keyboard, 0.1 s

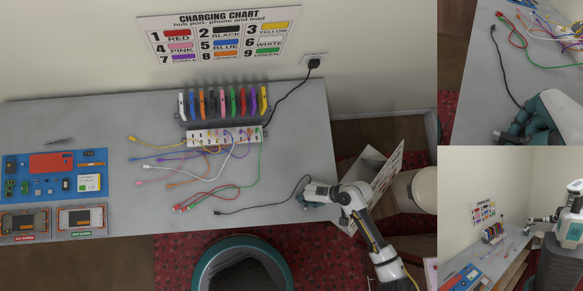R 312 1272 -5, -14 95 -29, -94 -2 35, 0, tips 17 35 106, 19 55 108, 7 45 63, -10 42 57, -22 41 51. Base. Camera 2091, -1 99 17, 100 1 0

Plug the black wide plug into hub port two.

> d1 r10 w3 e1 little 0 1 0
